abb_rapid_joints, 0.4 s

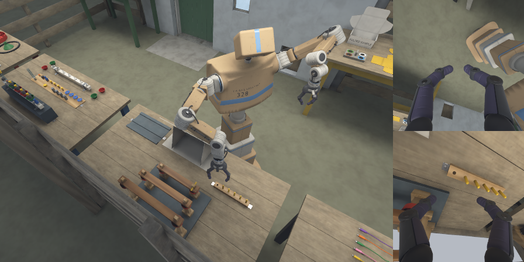R joints 104 52 -121 101 -63 -8 86, 433 -401 994, 23 -8 -97, 62 78 8, 81, tips 0 -53 146, 0 45 147. L joints 145 35 -117 125 -73 38 -127, 308 262 1204, 2 4 -100, -53 -85 -5, 20, tips 0 19 146, 0 -18 147. Torso joints 616. Base. Camera 925 -723 2200, -57 23 -79, 42 91 -4
T_ROB_R: MoveAbsJ [104.1,52.3,-121.0,101.0,-63.1,-8.4,86.1], vmax, fine, tool0;
T_ROB_R: g_MoveTo 81.3;
T_ROB_R: Set_thumb [0.0,-52.7,146.1];
T_ROB_R: Set_index [0.0,45.1,146.6];
T_ROB_L: MoveAbsJ [144.9,35.3,-117.3,125.4,-73.2,37.5,-127.3], vmax, fine, tool0;
T_ROB_L: g_MoveTo 20.5;
T_ROB_L: Set_thumb [0.0,18.7,145.8];
T_ROB_L: Set_index [0.0,-18.3,146.8];
Set_torso [616.3];
Set_base [0.0,0.0,0.0];

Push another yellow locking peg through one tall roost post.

T_ROB_R: MoveAbsJ [101.2,48.3,-122.5,102.4,-53.3,-16.2,74.2], vmax, fine, tool0;
T_ROB_R: g_MoveTo 52.0;
T_ROB_R: Set_thumb [0.0,-39.8,146.2];
T_ROB_R: Set_index [0.0,26.3,146.7];
T_ROB_L: MoveAbsJ [144.9,35.4,-117.3,125.5,-73.1,37.4,-127.2], vmax, fine, tool0;
T_ROB_L: g_MoveTo 20.9;
T_ROB_L: Set_thumb [0.0,19.0,145.8];
T_ROB_L: Set_index [0.0,-18.6,146.9];
